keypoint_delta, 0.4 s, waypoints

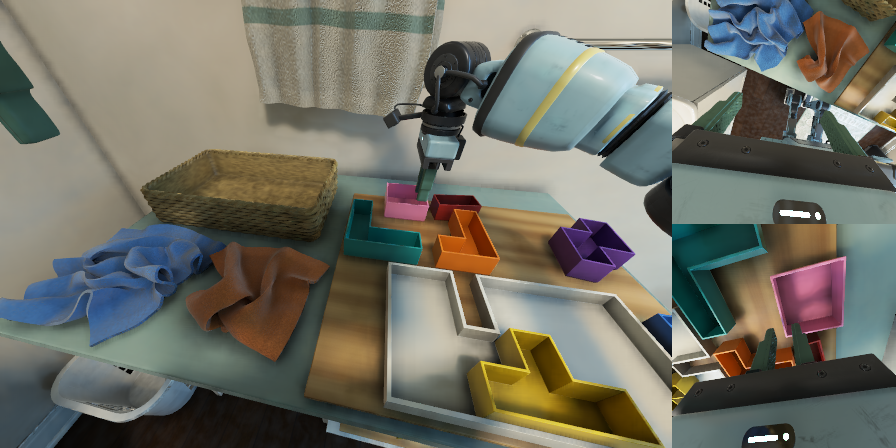R 179 241 405, -1 100 0, 19 0 98, 22. L -264 41 157, 0 100 0, 100 0 0, 110. Base. Camera 327, 0 63 78, 100 0 0

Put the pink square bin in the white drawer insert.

R499538499499500498501499506 B500500500
